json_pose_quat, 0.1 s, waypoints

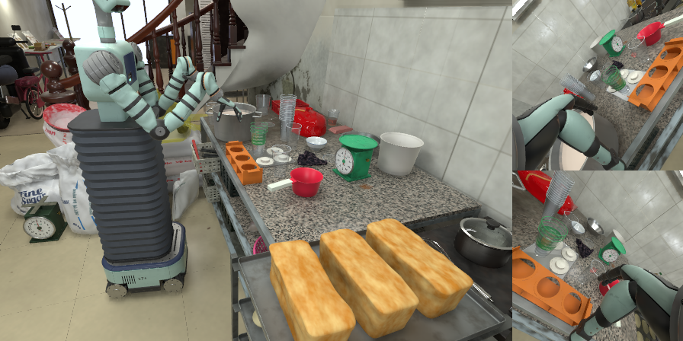R 506 -131 295, 0 0 -100, 100 0 0, 81, tips 13 -10 103, 18 89 104, 3 90 105. L 397 201 313, 0 0 -100, -100 0 0, 81, tips 13 10 103, 18 -89 104, 3 -90 105. Base. Camera 422 -1455 731, 15 87 -47, 99 -15 3
{"right": {"position": [0.506, -0.131, 0.295], "rotation": [0.000, -0.707, -0.707, 0.002], "gripper": 0.081, "thumb": [0.013, -0.010, 0.103], "index": [0.018, 0.089, 0.104], "middle": [0.003, 0.090, 0.105]}, "left": {"position": [0.397, 0.201, 0.313], "rotation": [0.002, 0.707, -0.707, 0.000], "gripper": 0.081, "thumb": [0.013, 0.010, 0.103], "index": [0.018, -0.089, 0.104], "middle": [0.003, -0.090, 0.105]}, "base": [0.000, 0.000, 0.000]}

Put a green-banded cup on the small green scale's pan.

{"right": {"position": [0.506, -0.132, 0.294], "rotation": [0.000, -0.707, -0.707, 0.001]}, "left": {"position": [0.397, 0.200, 0.314], "rotation": [0.001, 0.707, -0.707, -0.001]}, "base": [-0.001, -0.021, 0.059]}
